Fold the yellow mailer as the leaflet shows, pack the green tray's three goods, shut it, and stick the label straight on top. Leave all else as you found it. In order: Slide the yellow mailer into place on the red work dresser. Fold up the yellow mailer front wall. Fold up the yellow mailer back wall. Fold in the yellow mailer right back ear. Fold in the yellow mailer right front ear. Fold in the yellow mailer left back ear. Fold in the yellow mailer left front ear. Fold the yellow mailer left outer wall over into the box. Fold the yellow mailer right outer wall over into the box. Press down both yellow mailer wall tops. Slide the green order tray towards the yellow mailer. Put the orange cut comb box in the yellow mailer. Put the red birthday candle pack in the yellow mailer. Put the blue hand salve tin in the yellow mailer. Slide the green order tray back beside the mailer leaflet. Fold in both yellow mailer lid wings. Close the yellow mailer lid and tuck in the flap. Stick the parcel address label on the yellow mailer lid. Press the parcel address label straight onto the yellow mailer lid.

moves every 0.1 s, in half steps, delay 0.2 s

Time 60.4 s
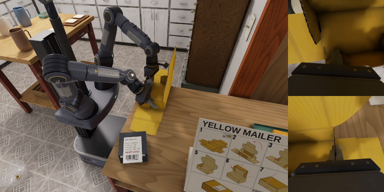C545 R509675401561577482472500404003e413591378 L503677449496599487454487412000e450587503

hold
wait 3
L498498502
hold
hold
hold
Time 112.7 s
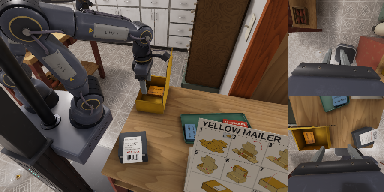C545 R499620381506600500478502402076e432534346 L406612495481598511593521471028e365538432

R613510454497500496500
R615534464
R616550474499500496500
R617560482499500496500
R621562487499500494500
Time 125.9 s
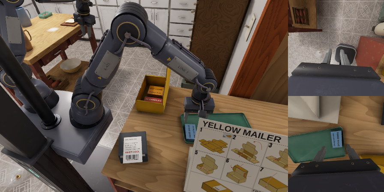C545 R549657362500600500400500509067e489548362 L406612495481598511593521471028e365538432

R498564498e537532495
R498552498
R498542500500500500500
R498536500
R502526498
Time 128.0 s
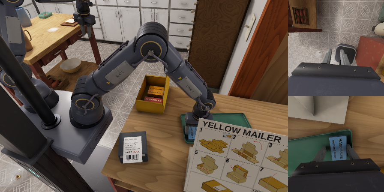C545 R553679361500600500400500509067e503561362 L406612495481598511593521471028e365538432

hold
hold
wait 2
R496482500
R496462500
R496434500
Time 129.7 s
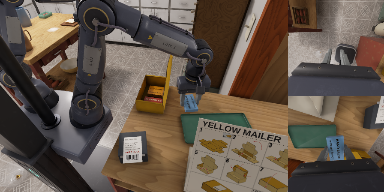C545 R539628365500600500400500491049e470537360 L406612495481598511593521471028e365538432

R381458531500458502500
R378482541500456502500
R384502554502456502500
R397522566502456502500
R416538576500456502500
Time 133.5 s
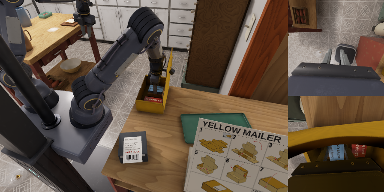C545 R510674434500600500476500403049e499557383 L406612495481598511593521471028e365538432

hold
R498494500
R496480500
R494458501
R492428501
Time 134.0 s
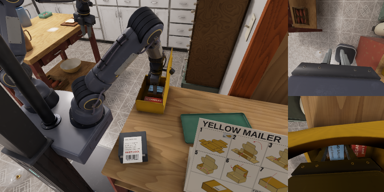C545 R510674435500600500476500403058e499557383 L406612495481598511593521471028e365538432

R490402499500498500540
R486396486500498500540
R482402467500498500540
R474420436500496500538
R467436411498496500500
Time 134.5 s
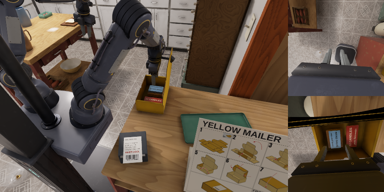C545 R508652433500600500477500403069e489548375 L406612495481598511593521471028e365538432

R461442392498494500500
R462448388500494500500
R460450386500494502500
R462450386500492502500e364480461
R472452388500492502500
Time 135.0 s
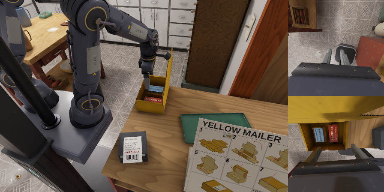C545 R500636408501600500482501402100e463535358 L406612495481598511593521471028e365538432

R488454390498492502500
R511458393500488504500
R537462396500486504500
R563470403499486506500
R579480415499486508500
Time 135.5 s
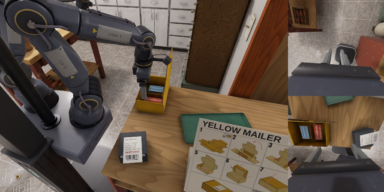C545 R497624380498600501491501400100e434533350 L406612495481598511593521471028e365538432

R594498429499490508500
R599518446497494508500
R603540467497498508500
R599556480497500506500
R577572494498500504500
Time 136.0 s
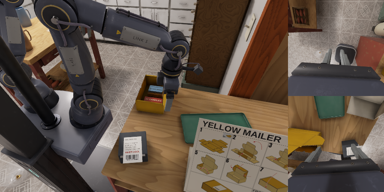C545 R520623363491600501500501400100e450532355 L406612495482598511593521471028e365538432

R552584501498500502500
R527596507
R509604511500502500500
R498606514
R494602515
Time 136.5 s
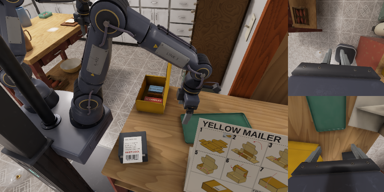C545 R535644363488599500499500400100e477540363 L406612495481598511593521471028e365538432

R495578511
R495550507
R496524503
hold
hold
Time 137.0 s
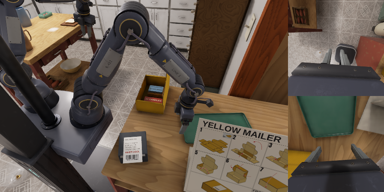C545 R534665366487599500499500400100e490548367 L406612495481598511593521471028e365538432

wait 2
R498506500
R498516502
R497530506
R499542508
R499548510
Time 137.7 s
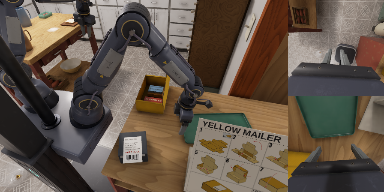C545 R534667366488599500499500400100e491549367 L406612495481598511593521471028e365538432

R499546510500498498500
R505534507
R518518502500500496500e516516498
R536506499499502492500e515514496
R553500497499504490500
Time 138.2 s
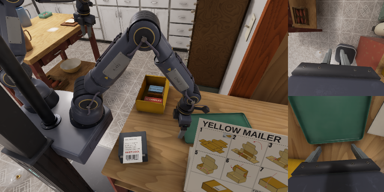C545 R535679369488599500500500400100e498555369 L406612495481598511593521471028e365538432

R563500496500506488500
R567500494500508488500
R569498493500508486500
R572496491500508486500
R574496489500508486500
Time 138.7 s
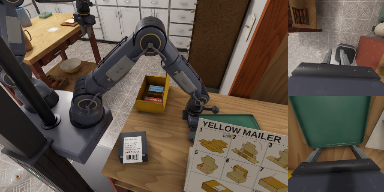C545 R549680368496600500495500400100e503560369 L406612495481598511593521471028e365538432

R576498489498508484500
R574498489498508484500
R576496487498508484500
R579494484498508484500
R577496483498508482500
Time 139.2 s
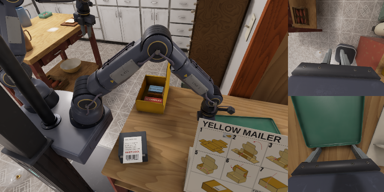C545 R569680366509600499488500401100e508566370 L406612495481598511593521471028e365538432

R577496483496508481500
R575496483496508483500
R573496483496508483500
R569498480498508484500
R565496480498506484500
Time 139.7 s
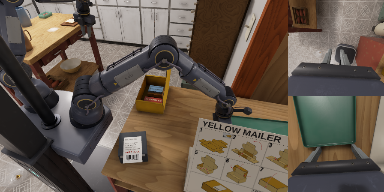C545 R589679362523597495481499402100e513575371 L406612495481598511593521471028e365538432

R559496481498506486500
R557496483496506487500
R553496482498506488500
R553496482498506488500
R549496482498506488500
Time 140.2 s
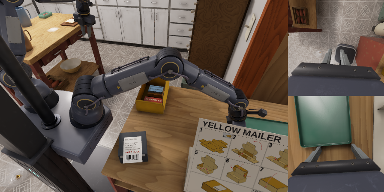C545 R607679358534593491475499403100e518586371 L406612495481598511593521471028e365538432

R538498489497504492500
R523496491499502494500
R504492497
R486488502500500500500
R467474510501500504500
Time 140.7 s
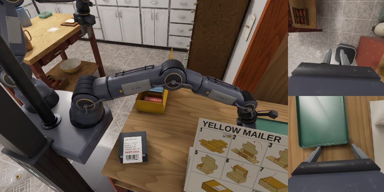C545 R618679354541590487472500404100e521597370 L406612495481598511593521471028e365538432

R452460514503500508500
R441436517503500510500
R433416520504500513500
R429402519504500515500
R431404518504500517500
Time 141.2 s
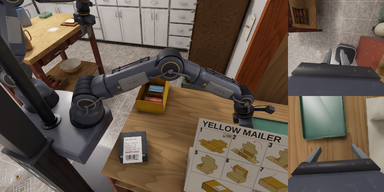C545 R610671357537592489471500404100e517583371 L406612495481598511593521471028e365538432

R446426515504500513500
R463450509503502508500
R479476503
R492490501500500502500
hold
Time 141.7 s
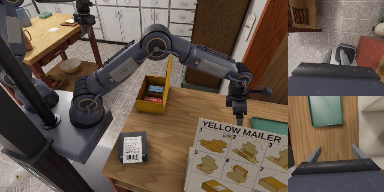C545 R595651361528596492471500404100e506565372 L406612495481598511593521471028e365538432

R498498500
hold
hold
R507504493498500498460
R518510484499500494460
R532520474498500488460
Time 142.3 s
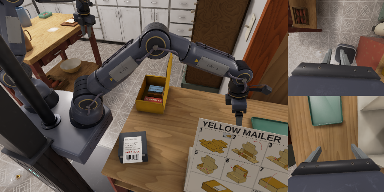C545 R594650361527596492471500404100e506564372 L406612495481598511593521471028e365538432

R543526465496500483460
R549532462494500481460
R553532460495500479462
R551534460495500479500
R549532460494500481500
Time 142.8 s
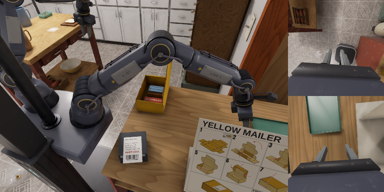C545 R604656355537592489471500404060e511571371 L406612495481598511593521471028e365538432

R547530464494500481500
R544530467494500483500
R540532473496500485500
R535532480498500488500
R530530486497500490500
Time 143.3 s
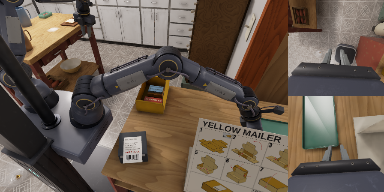C545 R617665345551585484471500404026e517583367 L406612495481598511593521471028e365538432

R526530489
R523530491499500494500
R519528490
R515520494499500496500
R509512495
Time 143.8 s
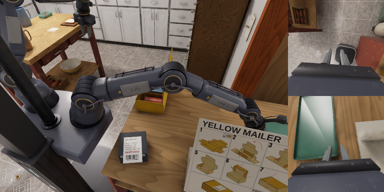C545 R626674342557580483471500404026e521597365 L406612495481598511593521471028e365538432

R504504497
hold
hold
R496498500500500498474
hold
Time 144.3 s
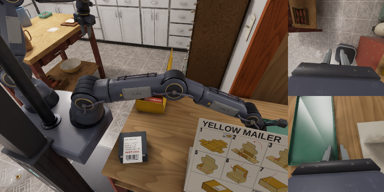C545 R629678341558579482471500404026e522603364 L406612495481598511593521471028e365538432

hold
hold
hold
hold
hold
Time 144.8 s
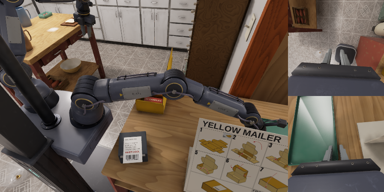C545 R629678341559579482471500404015e522603364 L406612495481598511593521471028e365538432

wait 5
R498496500
hold
hold
hold
R495496491
R492496485
R489496474
R488496470
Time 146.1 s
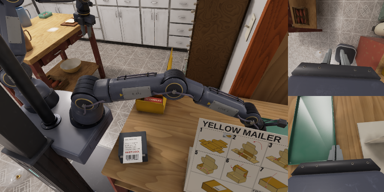C545 R629678341559579482471500404003e522603364 L406612495481598511593521471028e365538432

R488496466
R488496466
R489496472
R490496481500500500520
hold
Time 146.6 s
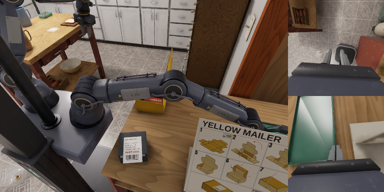C545 R626678333559579482471500404003e521601360 L406612495481598511593521471028e365538432

hold
hold
hold
hold
R496496498
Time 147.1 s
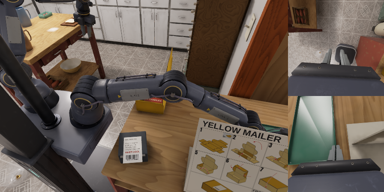C545 R626678331559579482472500404003e521600358 L406612495481598511593521471028e365538432

hold
R496496500
R492490501502500502500
R486480502
R475462507501500506500
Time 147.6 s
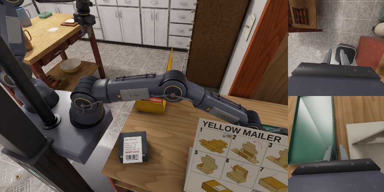C545 R625678331559579482471500404023e521600358 L406612495481598511593521471028e365538432

R462448513503500508518
R445440519504498513500
R428442527504496517500
R411438537503494521500
R400438542505492523500
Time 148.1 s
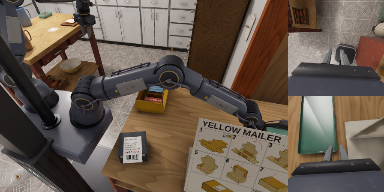C545 R616667334553584485472500404023e517586360 L406612495481598511593521471028e365538432

R391436547507492527500
R391438547507492527500
R391438547507492527500
R391438547505490527500
R390438545505490527500
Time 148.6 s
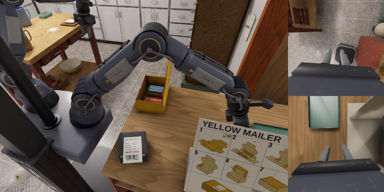C545 R590651346535593492479499402041e503561363 L406612495481598511593521471028e365538432

R389440536503488525500
R388442526503484523500
R382442522501480520500
R379444515501478520500
R380446509500476518500
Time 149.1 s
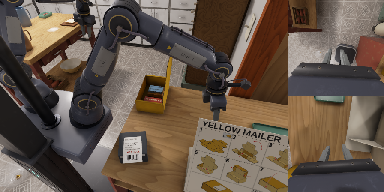C545 R562636355516599498491499400041e484544363 L406612495481598511593521471028e365538432

R380446505500474518500
R378446507500472518500
R382446509498474516500
R383448516498472516500
R387452530498470514500e410492481
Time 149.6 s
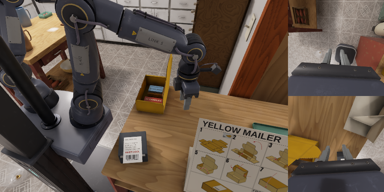C545 R531622358501600499514499401041e460534358 L406612495481598511593521471028e365538432

R398458546499468512500
R407466565499466508500
R415472586499464506500
R421476597500464504500
R427478602500462502500
